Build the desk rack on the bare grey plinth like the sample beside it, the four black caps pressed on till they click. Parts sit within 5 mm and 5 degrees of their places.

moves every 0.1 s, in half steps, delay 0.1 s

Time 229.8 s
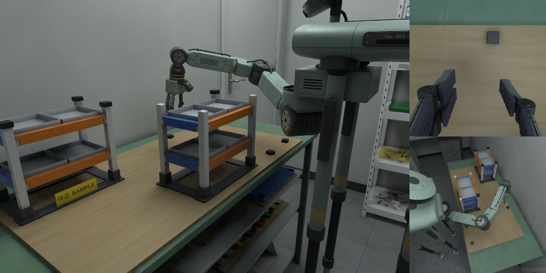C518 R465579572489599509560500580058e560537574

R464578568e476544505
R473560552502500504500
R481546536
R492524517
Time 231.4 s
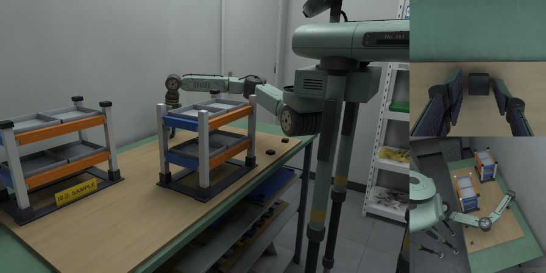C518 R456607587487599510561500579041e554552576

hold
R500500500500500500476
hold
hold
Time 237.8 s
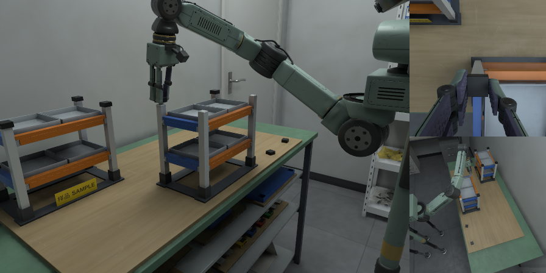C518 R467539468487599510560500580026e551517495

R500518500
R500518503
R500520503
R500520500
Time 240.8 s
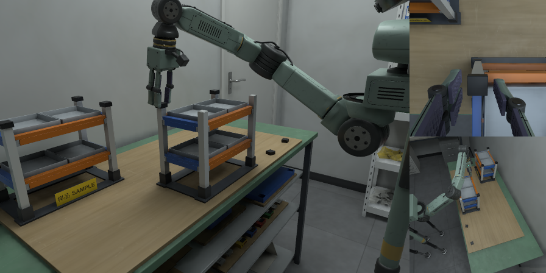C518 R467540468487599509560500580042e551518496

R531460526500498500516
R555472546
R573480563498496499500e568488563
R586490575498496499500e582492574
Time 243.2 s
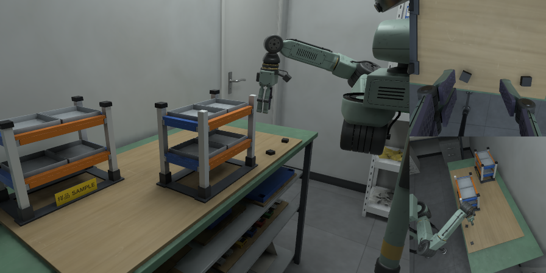C518 R563568546494600503549501587058e649536528

R572576557499498494500e554518475
R571570556499498494500e546528482
R570572557498498496500e538542489
R568572556498498496500e536542489
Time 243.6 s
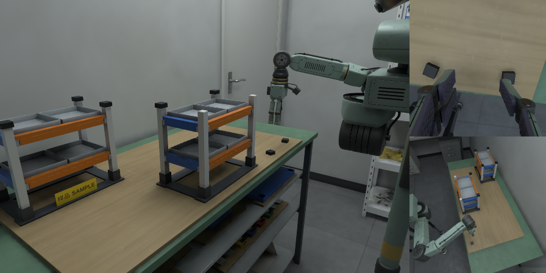C518 R579586560498600501547500588058e661544523

R561566548498498496500e526538492
R547552538e516528495
R531538526500498497500
R515520514
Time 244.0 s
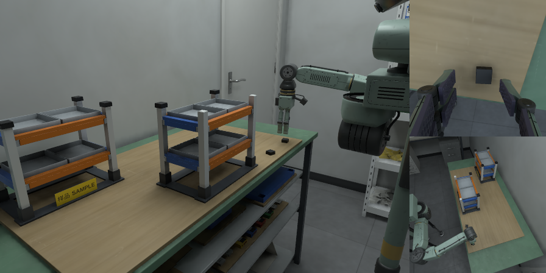C518 R589596567499600499546501589058e665549522

R505508504
hold
hold
R499514502502506501482
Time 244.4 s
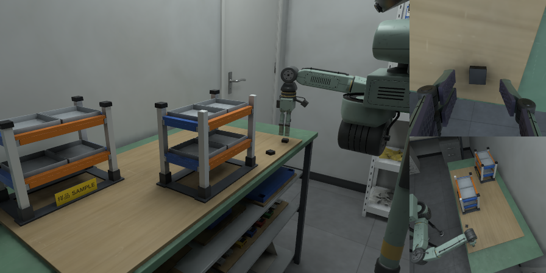C518 R590598568500600499546500589058e666551522

R499530502500510500500
R500538500
R500536500
R500532500
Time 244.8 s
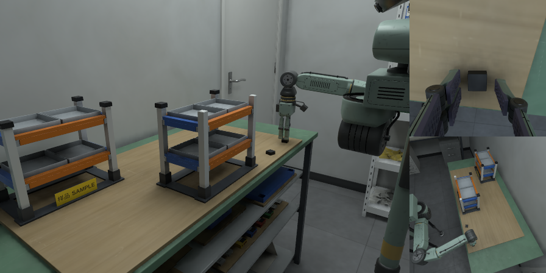C518 R590604568500600499549500587041e666553522

R500524500
R500512500e501498498
hold
hold
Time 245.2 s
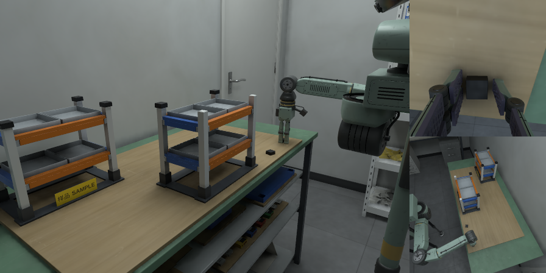C518 R590608568500600499549500587040e667555522

R500500500500502500477
hold
hold
hold
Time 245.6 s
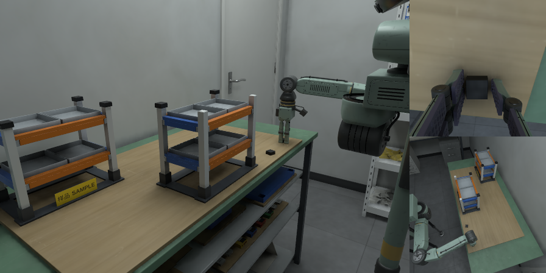C518 R590608568500600500550500586032e667555522

hold
hold
hold
hold
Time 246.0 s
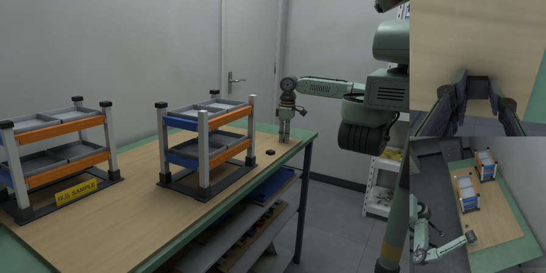C518 R590608568500600499550500586026e667555522

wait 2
R500480500
R498458499
R492446491
R480448480
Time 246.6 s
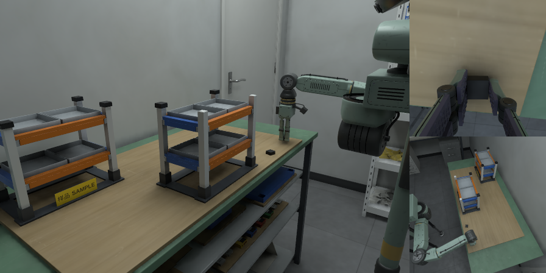C518 R590604568500600500550500586026e667553522

R464444465500502500500e484464505
R449438454e474456508
R440434447500504500500e466456512
R436432445e460456513
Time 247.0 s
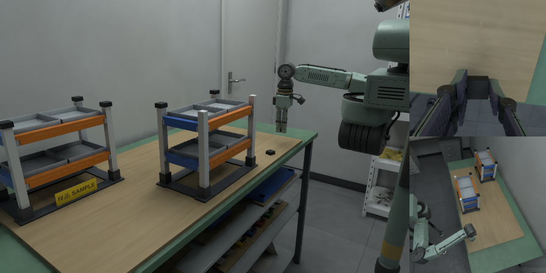C518 R583592562500600500551500586026e663546523

R434428445498504499500e452452514
R432426447e448452513
R433428450e447452510
R432428451499502502500e444450508
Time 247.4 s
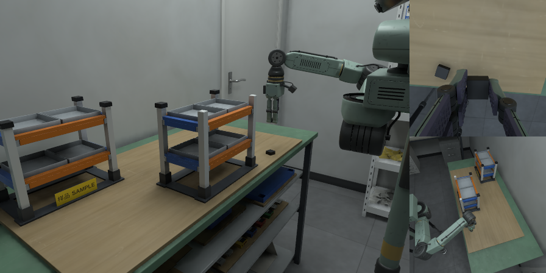C518 R570578551501600500553500585026e654537525

R430428453499504502500
R431430456
R429428454500502500500e427468510
R433428452500502500500e423478512
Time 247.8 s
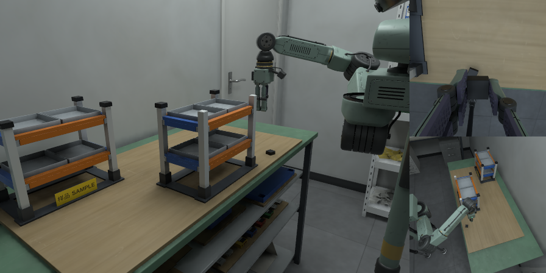C518 R556563541500600499555500584026e641527527

R433426450e425470503
R435430446500502500500e430458490
R442432441500504500500e436452482
R450436433e444458481
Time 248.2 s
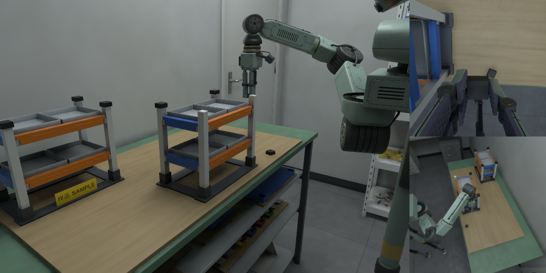C518 R542547531500600499556500583026e626520527

R468448423500504500500e453480492
R489466419500504500500e470494497
R511486418499504502500e499494494
R526498422497504500500e518492493
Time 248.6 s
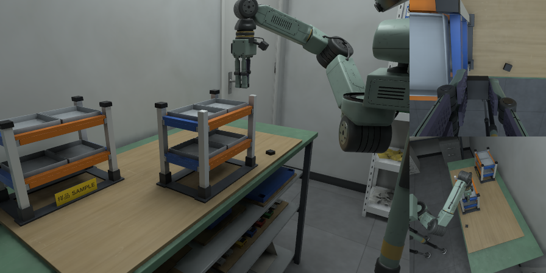C518 R535536513500600500558500581026e616514524

R528508439e514508505
R524514458498502499500e502524517
R514514481e498524516
hold
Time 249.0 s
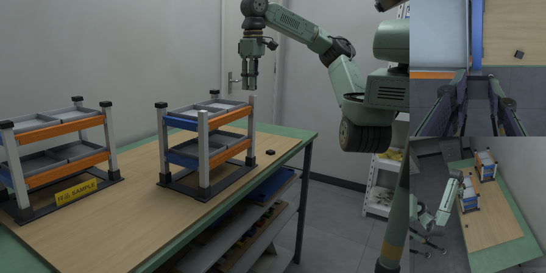C518 R540538502500600500560500580026e618515525

hold
hold
R500502497
R502506494
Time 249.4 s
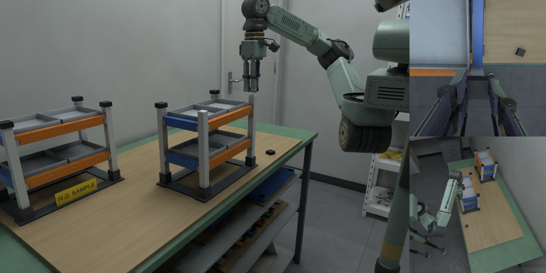C518 R540538501500600499560500580026e618517526

R501510496
R501514498
R500516500
R500516500
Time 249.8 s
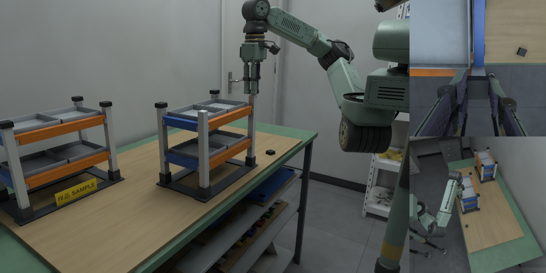C518 R541541501500600499560500580026e618518527

R499518502
R500520503
R502520501
R500520500
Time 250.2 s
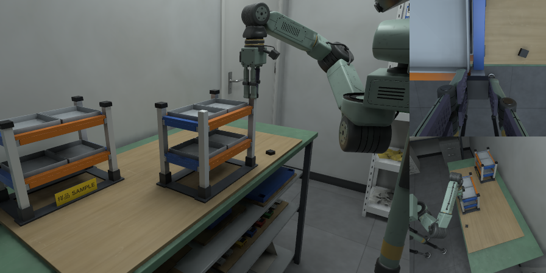C518 R541544501500600499560500580026e619519528

R500520500
hold
hold
R499512502
R499504502
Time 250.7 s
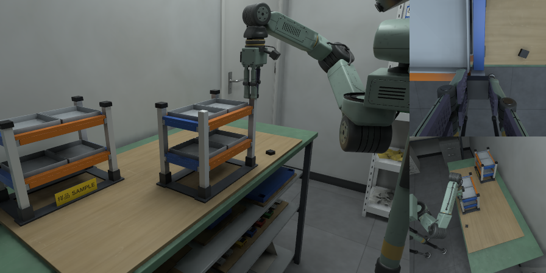C518 R541544501500600500560501580026e619520528

R500498500
R500492500
R500490500
hold
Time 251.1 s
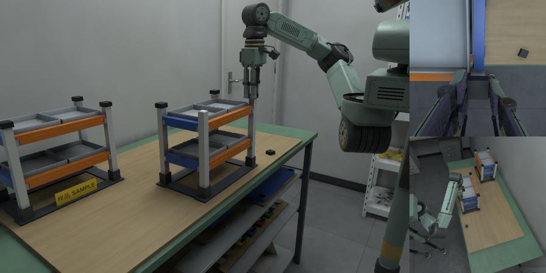C518 R541543501500600499560501580026e619519528

hold
hold
R501502498
R501508498
hold
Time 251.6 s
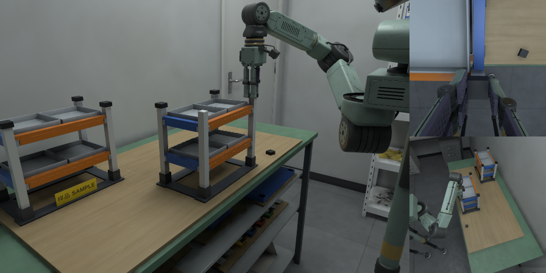C518 R541544501500600500560500580026e618519528

R500502500498500499515
hold
hold
hold
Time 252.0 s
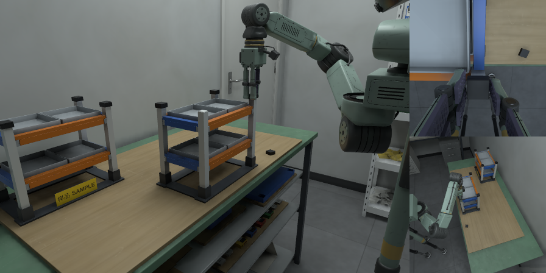C518 R541544501500600499560501580034e619520528

hold
hold
R500496500
R500478500e500484490
R500460503502500501500
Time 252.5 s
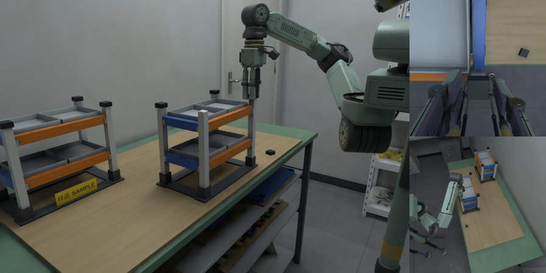C518 R541544501501600499560501580041e618520528

R506454519503502502500
R510458540504504505516
R517470568507506508500
R525484584508508509500
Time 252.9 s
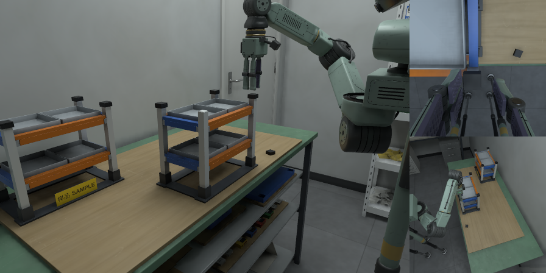C518 R542536505499600500561500579042e619517526

R531512581507510508500e551526508
R536540569505512504500e557534510
R539570552503512500500e556544512
R540592540500514497500e559552512
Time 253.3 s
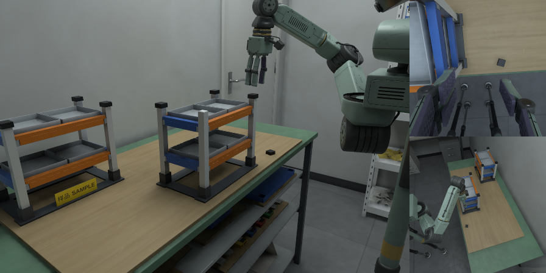C518 R549539522494600505567500574057e632524529

R540604527495514496500e568534496
R537608520495512496500e566530492
R536610515495512496500e555538496
R534608515495512496500e542552504
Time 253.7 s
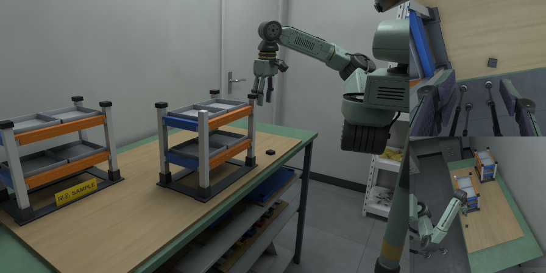C518 R556558527496600503573500568057e642530528

R534610515496512495500e540556503
R529606514497510498500e536558502
R523604512497508498500e534554501
R522596511498508499500e528548499
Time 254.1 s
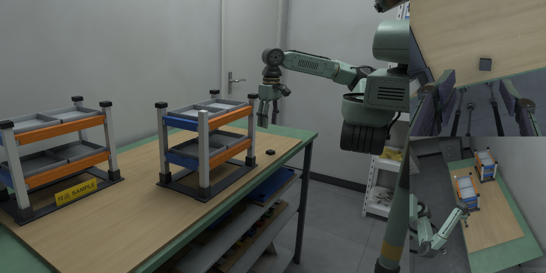C518 R562580530499600501578500562057e650541529

R515576506e518538499
R508552503500502500500e510526500
R502528501
hold
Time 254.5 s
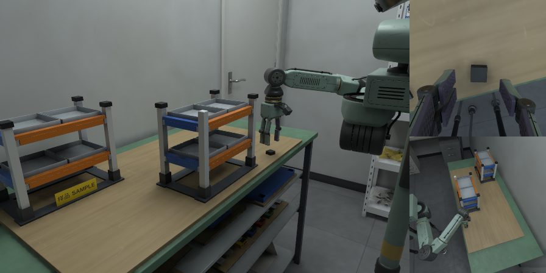C518 R565597532500600500581500559057e655550529

hold
hold
hold
R502516501500502500483
R502530501500504500500
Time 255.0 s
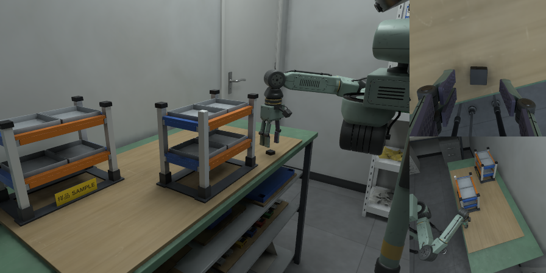C518 R565598532500600500581500559058e655550529

R502538501500504500500
R500536500
R500530500
R500524500
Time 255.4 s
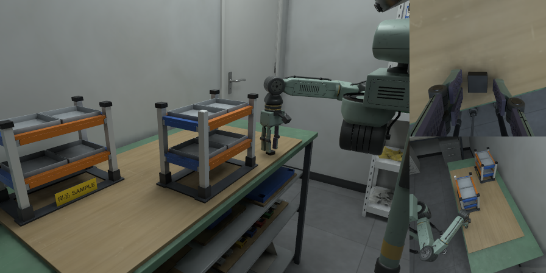C518 R566605532500600500582500557041e655554529

R500514500
hold
R500500500
R500500500500500500476
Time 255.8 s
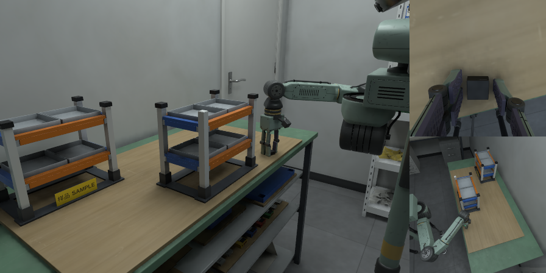C518 R566608532500600500582500557041e655556529

hold
hold
hold
hold
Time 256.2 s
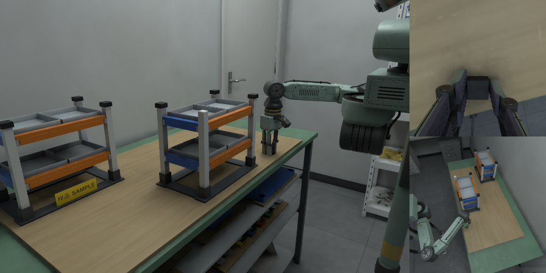C518 R566608532500600500582500557027e655556529

hold
hold
hold
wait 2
R500478500
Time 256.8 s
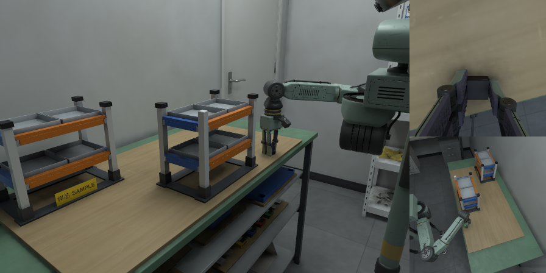C518 R566608532500600500582500557026e655556529

R500454500e497474498
R500432490500498500500e496458495
R501422476500496500500
R503416452500494500500
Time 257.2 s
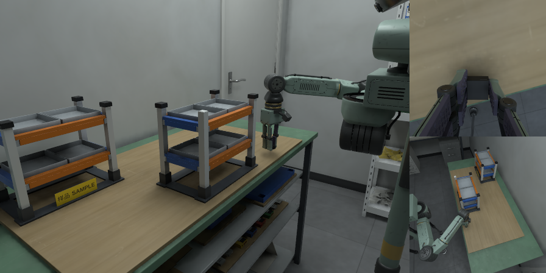C518 R566600531500600500582500558026e655551529

R503414432498492499500
R503418420498488499500e489450492
R498422413498488499500
R493424412498488499500
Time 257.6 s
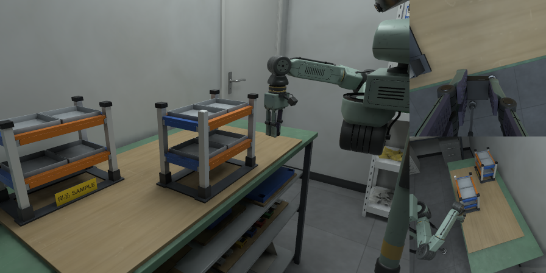C518 R566582519500600500578500562026e654542527

R487424415498486499500
R476422419497486500500e451440496
R466422422497488500500e442434494
R454424428498488499500e419448504
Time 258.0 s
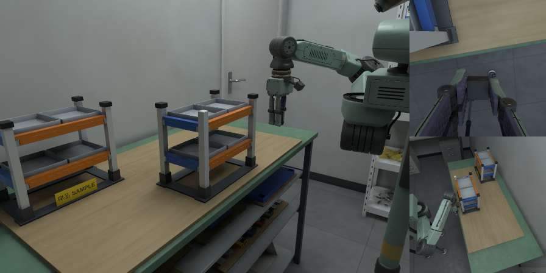C518 R563566502500600501572500569026e647530526

R442424431500490500500e399458511
R431432438499492502500e394460505
R423438439497492500500e382466501
R417446437498492499500e367480500
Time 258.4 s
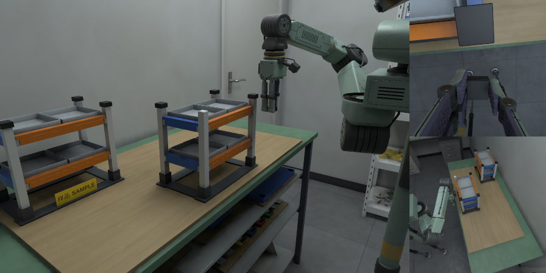C518 R552551488500600500567500574026e628520527

R412454437500494500500e364482491
R411464435502496501500e372486481
R409468431500496503500e374486471
R410476433499496502500e379496464
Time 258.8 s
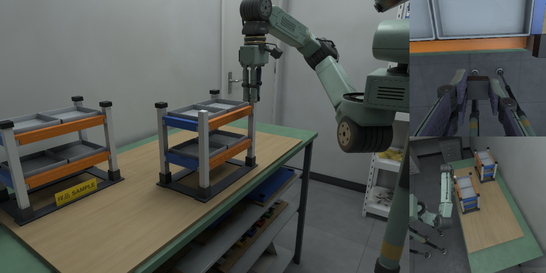C518 R535541474501600500563499577026e601515525

R409480431499496502500e381498455
R407486427e388496446
R407490427500498503500e389504441
R412496431500498503500e401508438
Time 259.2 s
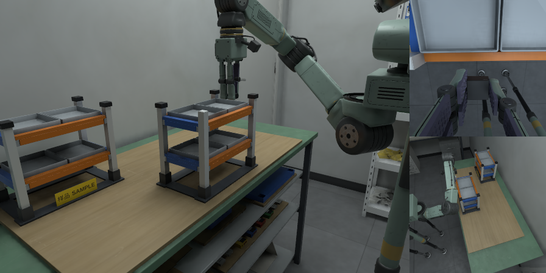C518 R517536460501600499561500579026e577514515

R420504437
R439514452499498502500
R463520470
R481516488
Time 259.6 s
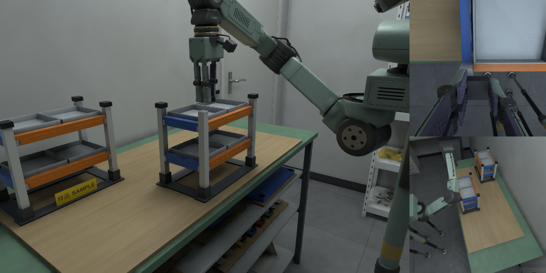C518 R501536447501600500560500580026e560515503

hold
hold
hold
R498504499502500501500
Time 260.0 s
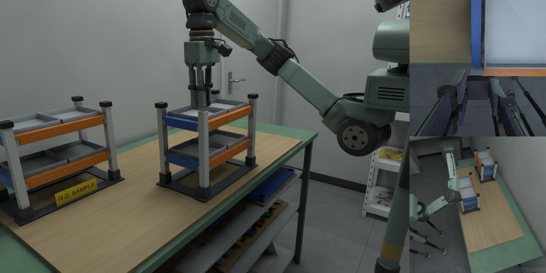C518 R499538445500600499560501580026e558516502

R495508496
R498512496503500500500
R498514499
R500516500
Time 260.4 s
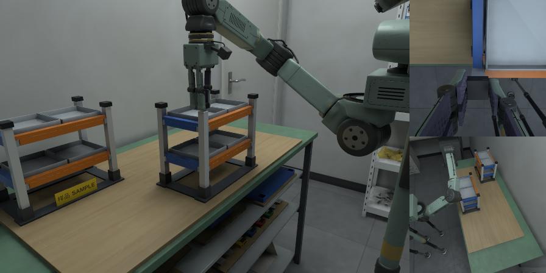C518 R498540445500600501560500580026e557516502

R500516500
R500518500
R500520500
R500520500
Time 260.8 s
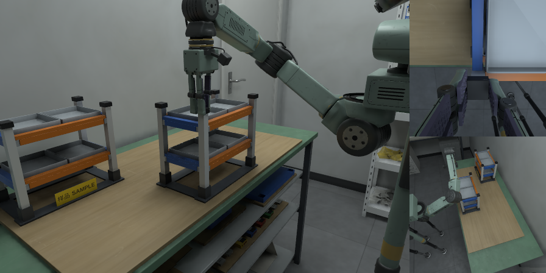C518 R498543445500600501560499580026e557517503

R500520500
R499522502e504502508
hold
hold
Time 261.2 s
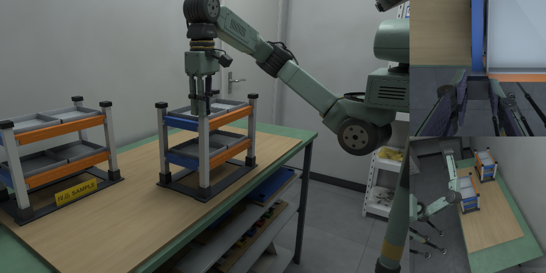C518 R499544445499600500560500580026e557518504

hold
R496514502
R496504502
R499498502
R500492500
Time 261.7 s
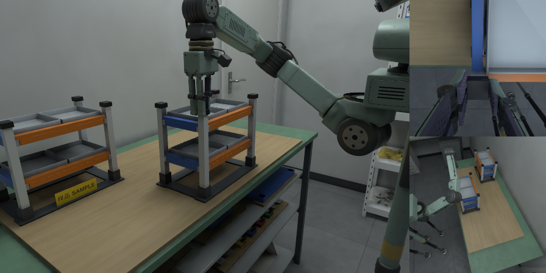C518 R498544445500600500560500580026e557517504

R500490500
hold
hold
hold
